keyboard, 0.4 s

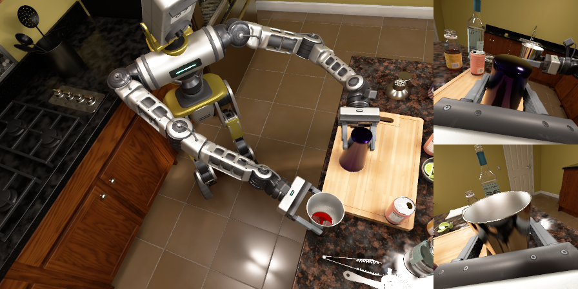R 125 837 259, 79 17 -58, -59 0 -81, 82. L 259 821 462, -19 17 -97, -98 0 19, 64. Camera 952, -18 83 53, 98 21 0

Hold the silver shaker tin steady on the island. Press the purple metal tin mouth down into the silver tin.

R> x10 L> r8 x10
